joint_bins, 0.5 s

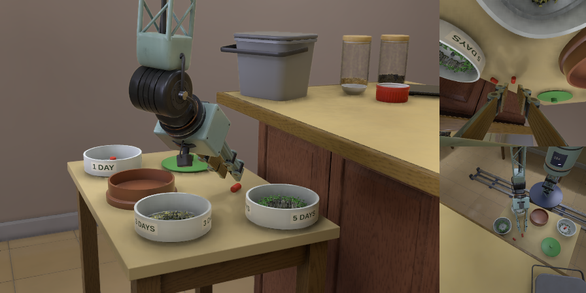R joints 13 68 117 -46 -53 -5, 842 16 64, 61 45 -65, -59 80 0, 28. Torso joints 186. Camera 348 -1030 437, 40 88 -27, 91 -41 1

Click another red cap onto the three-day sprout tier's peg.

124 138 117 131 127 127 40 128
